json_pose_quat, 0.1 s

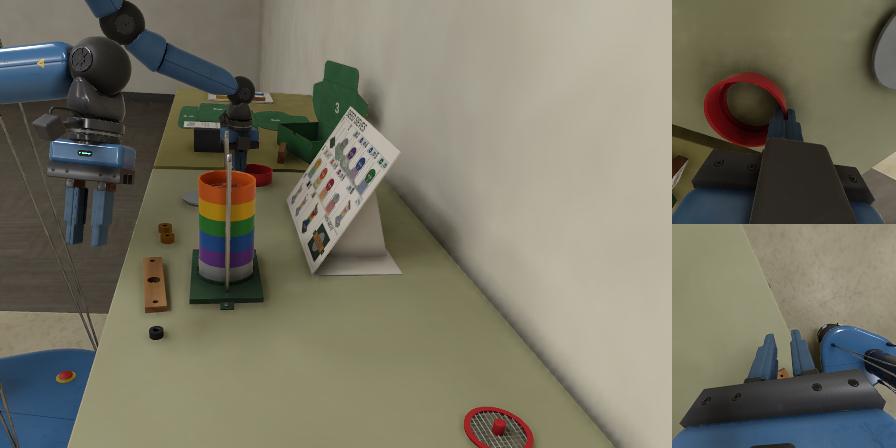R 435 -361 185, 0 -34 -94, -100 -1 0, 22. L 469 434 29, 0 0 -100, -87 -50 0, 4. Base. Camera 772 -1018 513, -1 92 -38, 99 5 9
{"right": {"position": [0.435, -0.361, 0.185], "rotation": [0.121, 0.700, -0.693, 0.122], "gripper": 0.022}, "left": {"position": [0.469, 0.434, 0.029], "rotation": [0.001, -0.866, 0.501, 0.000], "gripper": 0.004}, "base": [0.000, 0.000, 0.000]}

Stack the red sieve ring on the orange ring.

{"left": {"position": [0.469, 0.434, 0.039], "gripper": 0.000}}
